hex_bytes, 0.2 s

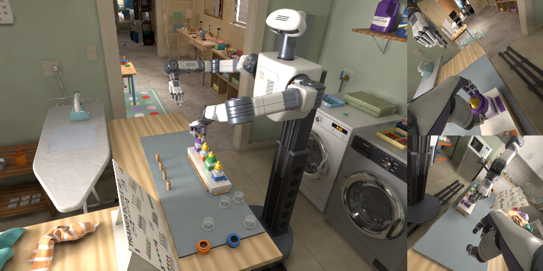R -122 640 1464, 0 100 -1, 35 -1 -94, 16, tips 15 25 124, 15 69 126, 6 43 74, -10 40 66, -22 39 59. L 6 737 1237, -2 100 -2, 45 -1 -89, 42, tips 15 -17 125, 24 -74 125, 6 -73 125, -10 -43 55, -22 -42 51. Base. Camera 866, 2 50 86, 100 -4 0

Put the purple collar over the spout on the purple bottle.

800800800800800800D688008008008008008008008008008008008008008008007F67FE80180E7E8A48B7D800800800800800800800800800800800800800800800800800800
